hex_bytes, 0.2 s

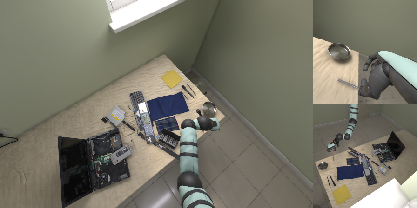R 343 823 187, -1 100 2, 98 1 19, 11, tips 16 28 107, 22 64 108, 5 44 73, -11 40 65, -27 38 59. Base. Camera 1710, 0 93 38, 100 0 0

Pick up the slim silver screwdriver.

7DF8219167F17FD917D7A7FF7ED8098098248098007FE8137FF80180E800800800800800800
